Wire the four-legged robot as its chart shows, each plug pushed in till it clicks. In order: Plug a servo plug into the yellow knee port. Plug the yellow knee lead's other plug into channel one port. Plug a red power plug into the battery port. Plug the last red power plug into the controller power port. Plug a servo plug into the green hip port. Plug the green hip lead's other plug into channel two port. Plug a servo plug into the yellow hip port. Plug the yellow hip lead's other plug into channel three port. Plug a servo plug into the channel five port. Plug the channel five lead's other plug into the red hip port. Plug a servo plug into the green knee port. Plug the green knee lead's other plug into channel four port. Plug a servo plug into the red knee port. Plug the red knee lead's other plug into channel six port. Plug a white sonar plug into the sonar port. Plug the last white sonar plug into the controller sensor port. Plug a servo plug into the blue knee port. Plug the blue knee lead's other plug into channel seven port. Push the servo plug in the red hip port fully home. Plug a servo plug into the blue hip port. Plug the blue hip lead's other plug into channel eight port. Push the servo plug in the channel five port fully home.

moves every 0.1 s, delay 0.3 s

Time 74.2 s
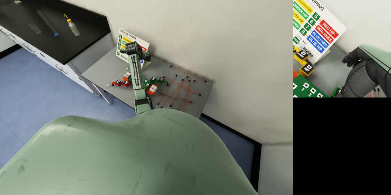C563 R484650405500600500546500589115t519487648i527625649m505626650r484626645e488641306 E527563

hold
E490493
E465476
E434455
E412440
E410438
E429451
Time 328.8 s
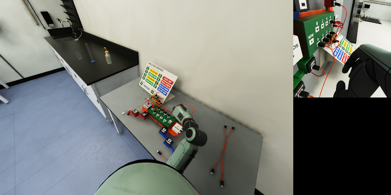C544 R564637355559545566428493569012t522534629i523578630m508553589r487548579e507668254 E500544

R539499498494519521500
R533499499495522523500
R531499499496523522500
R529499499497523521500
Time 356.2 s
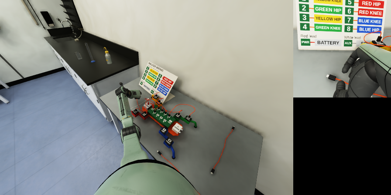C544 R466673433484587547596503527012t522535629i524579631m508553589r487549579e472636313 E500544

hold
R501502503
R503504508
R504507514
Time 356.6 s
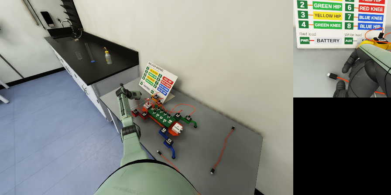C544 R466675434484587548596503526012t522535629i524579631m508553589r487549579e472636313 E500544

R504511516
R504513514
R504514509
R502513504
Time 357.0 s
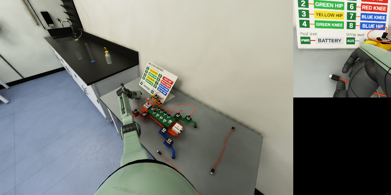C544 R467677437484587547596503527012t522535629i524579631m508553589r487549579e472633316 E500544

R501510501
R500507500
hold
hold
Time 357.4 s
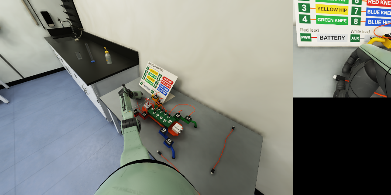C544 R468683441484587547596503526012t522535629i524579631m508553589r487549579e472628320 E500544

Rt500502500i500498500
Rt500504500i500495500
hold
Rt500503500i500496500
Ri501496500
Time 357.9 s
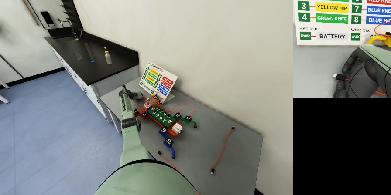C544 R468685442485587548596503527011t522535629i524578630m508553589r487549579e472628320 E500544

Ri501496501
Rt500502500i501496501
Rt500503500i500495500
Rt500504500i500495500
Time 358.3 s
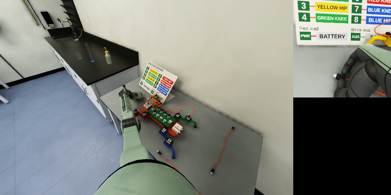C544 R468685442485587548596503527005t522539629i524573630m508553589r487549579e472628320 E500544

Rt500502499i500497499
Rt500505497i501495496m500500497r500500497
Rt501509495i502491494m500500496r500500496
hold
